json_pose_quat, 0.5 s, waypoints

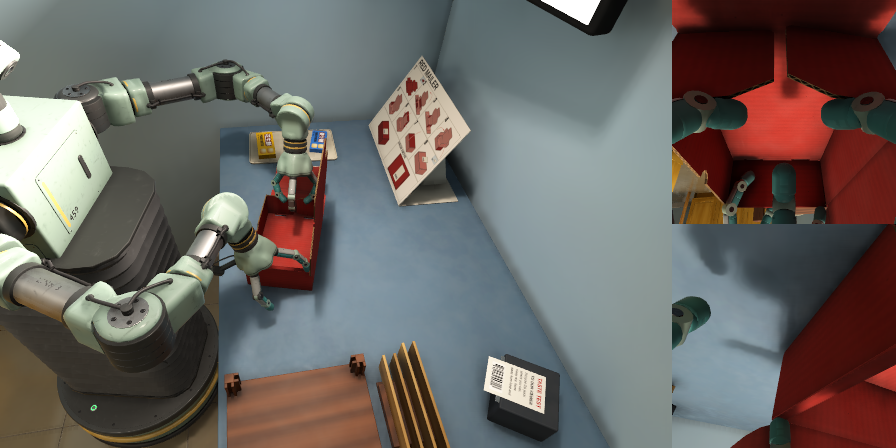R 535 -87 60, 39 -1 -92, 15 99 5, 119, tips 0 -62 146, 53 33 146, -69 36 143. L 551 156 78, 1 -37 -93, 87 46 -17, 54, tips 0 35 136, 30 -17 136, -30 -17 136. Base. Camera 651 -631 870, 1 67 -74, 100 4 5
{"right": {"position": [0.535, -0.087, 0.060], "rotation": [0.197, 0.077, 0.977, 0.009], "gripper": 0.119, "thumb": [0.000, -0.062, 0.146], "index": [0.053, 0.033, 0.146], "middle": [-0.069, 0.036, 0.143]}, "left": {"position": [0.551, 0.156, 0.078], "rotation": [0.097, 0.497, 0.848, -0.159], "gripper": 0.054, "thumb": [0.000, 0.035, 0.136], "index": [0.030, -0.017, 0.136], "middle": [-0.030, -0.017, 0.136]}, "base": [0.000, 0.000, 0.000]}

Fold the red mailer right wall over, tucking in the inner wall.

{"right": {"position": [0.529, -0.089, 0.044], "rotation": [0.163, 0.072, 0.984, -0.010], "gripper": 0.104, "index": [0.060, 0.027, 0.145], "middle": [-0.019, 0.022, 0.145]}, "left": {"position": [0.552, 0.159, 0.067], "rotation": [0.103, 0.498, 0.845, -0.162], "gripper": 0.057, "thumb": [0.000, 0.036, 0.137], "index": [0.035, -0.013, 0.138], "middle": [-0.030, -0.018, 0.136]}}
